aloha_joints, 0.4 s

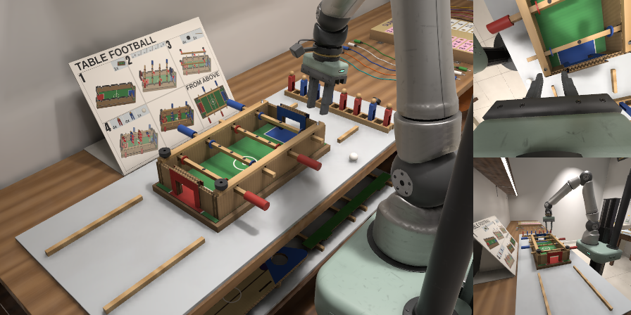R joints 21 12 -13 119 14 56 62, 389 -184 138, 0 18 -98, 97 -25 -4, 37. Torso joints 430. Base. Camera -188 711 715, 57 -59 -57, -74 -67 -4
[0.365, 0.218, -0.232, 2.071, 0.244, 0.973, 1.086, 0.34, 0.430, 0.000, 0.000, 0.000]

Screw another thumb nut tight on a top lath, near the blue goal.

[0.565, 0.413, -0.272, 1.820, 0.302, 1.111, 0.765, 0.34, 0.430, 0.000, 0.000, 0.000]
